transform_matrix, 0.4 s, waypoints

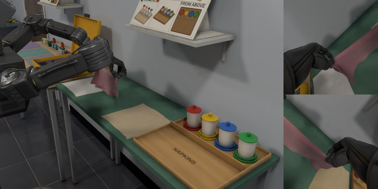R 555 -97 171, 0 0 -100, 100 0 0, 0, tips 14 33 104, 18 45 104, 7 42 106, -10 39 103, -23 71 92. L 559 97 172, -1 0 -100, -100 4 1, 0, tips 16 -44 101, 17 -53 105, 4 -35 102, -10 -43 103, -23 -45 92. Base. Camera -90 -1217 645, 53 74 -41, 81 -58 0
right matrix: -0.004 1.000 0.004 0.555 1.000 0.004 0.001 -0.097 0.001 0.004 -1.000 0.171; gripper: 0.000; thumb: 0.014 0.033 0.104; index: 0.018 0.045 0.104; middle: 0.007 0.042 0.106; ring: -0.010 0.039 0.103; little: -0.023 0.071 0.092
left matrix: -0.042 -0.999 -0.005 0.559 -0.999 0.042 0.001 0.097 0.000 0.005 -1.000 0.172; gripper: 0.000; thumb: 0.016 -0.044 0.101; index: 0.017 -0.053 0.105; middle: 0.004 -0.035 0.102; ring: -0.010 -0.043 0.103; little: -0.023 -0.045 0.092
base: 0.000 0.000 0.000

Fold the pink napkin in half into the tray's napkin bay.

right matrix: -0.006 1.000 0.002 0.557 1.000 0.006 0.002 -0.097 0.002 0.002 -1.000 0.177; thumb: 0.016 0.059 0.091; index: 0.017 0.034 0.099; middle: 0.005 0.032 0.101; ring: -0.010 0.040 0.103; little: -0.024 0.071 0.092
left matrix: -0.196 -0.981 0.001 0.560 -0.981 0.196 0.000 0.096 0.000 -0.001 -1.000 0.178; thumb: 0.017 -0.062 0.089; index: 0.017 -0.042 0.100; middle: 0.004 -0.034 0.101
